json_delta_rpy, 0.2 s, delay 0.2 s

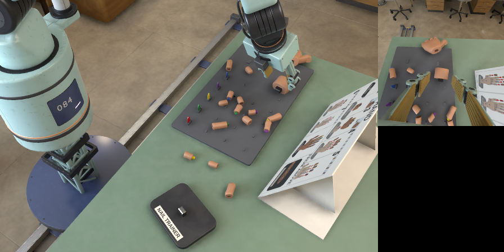R 682 400 88, 5 42 -90, 99 -13 -1, 75. Base. Camera 972 -484 968, -37 51 -78, 84 55 -5

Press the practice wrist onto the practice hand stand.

{"arm": {"position": {"x": 1.4, "y": 6.0, "z": -13.3}}}
